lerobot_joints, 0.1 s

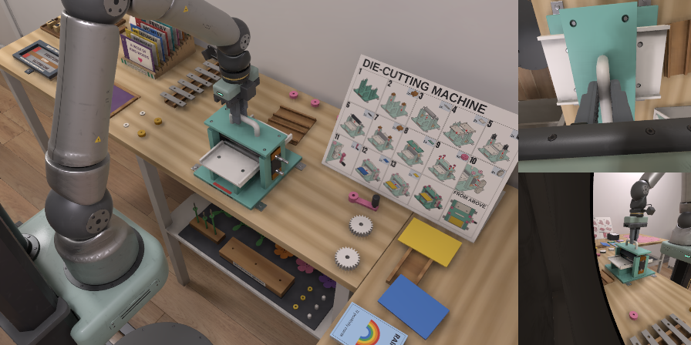R joints 0 20 1 115 0 46 -89, 487 7 177, 0 0 -100, 100 1 0, 13. Torso joints 531. Camera -168 -634 981, 50 45 -74, 63 -78 -5
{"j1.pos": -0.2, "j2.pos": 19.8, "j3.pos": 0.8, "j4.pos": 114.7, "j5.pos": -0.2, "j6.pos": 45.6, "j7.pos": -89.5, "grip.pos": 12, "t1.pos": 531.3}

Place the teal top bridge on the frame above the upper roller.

{"j1.pos": -0.2, "j2.pos": 20.2, "j3.pos": 0.8, "j4.pos": 115.0, "j5.pos": -0.3, "j6.pos": 44.9, "j7.pos": -89.4, "grip.pos": 7, "t1.pos": 531.4}
